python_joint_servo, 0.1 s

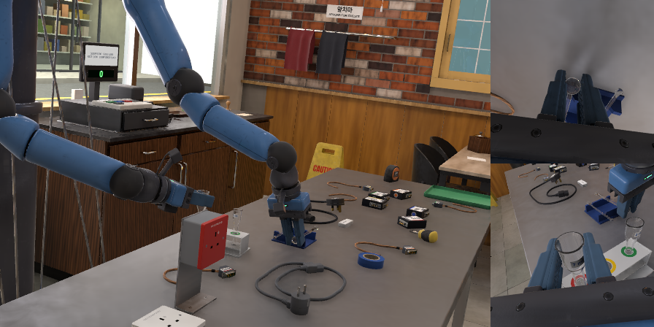R joints -30 -5 78 88 -36 81, 417 133 911, 37 89 -26, 92 -38 0, 29. L joints -2 29 44 -19 -65 100, 617 258 826, 17 28 -95, -99 1 -17, 19. Torso joints 801. Base. Camera 1129 -1072 1289, -44 87 -20, 88 47 10
right.servo_j([-0.530, -0.091, 1.355, 1.543, -0.626, 1.412])
right.gripper.move(0.029)
left.servo_j([-0.041, 0.507, 0.767, -0.323, -1.133, 1.747])
left.gripper.move(0.019)
torso.move(0.801)
base.move(0.000, 0.000, 0.000)

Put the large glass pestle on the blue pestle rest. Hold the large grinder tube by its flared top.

right.servo_j([-0.530, -0.090, 1.353, 1.541, -0.625, 1.415])
right.gripper.move(0.026)
left.servo_j([-0.041, 0.513, 0.745, -0.326, -1.118, 1.752])
left.gripper.move(0.015)
